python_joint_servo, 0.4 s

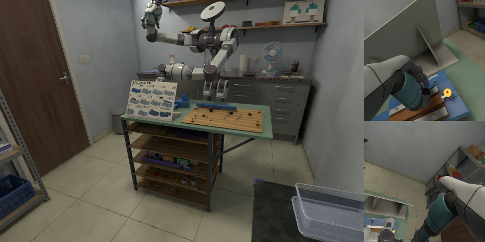R joints 113 47 -57 104 -104 106 -131, 650 -221 1495, 0 0 -100, 100 0 0, 119, tips 21 -14 152, 30 130 154, 6 130 155. L joints 70 5 -76 85 20 -99 93, 700 -173 917, -1 -2 -100, -92 -40 1, 24, tips 21 -36 153, 34 -81 155, 9 -80 155. Torso joints 545. Base. Camera 1834 1043 1395, -70 -58 -41, -63 78 -4
right.servo_j([1.974, 0.826, -0.995, 1.814, -1.822, 1.855, -2.280])
right.gripper.move(0.119)
right.move_thumb(0.021, -0.014, 0.152)
right.move_index(0.030, 0.130, 0.154)
right.move_middle(0.006, 0.130, 0.155)
left.servo_j([1.227, 0.090, -1.328, 1.484, 0.357, -1.725, 1.615])
left.gripper.move(0.024)
left.move_thumb(0.021, -0.036, 0.153)
left.move_index(0.034, -0.081, 0.155)
left.move_middle(0.009, -0.080, 0.155)
torso.move(0.545)
base.move(0.000, 0.000, 0.000)

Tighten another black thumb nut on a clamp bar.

right.servo_j([1.976, 0.825, -0.995, 1.814, -1.822, 1.856, -2.278])
left.servo_j([1.214, -0.006, -1.292, 1.363, 0.316, -1.902, 1.805])
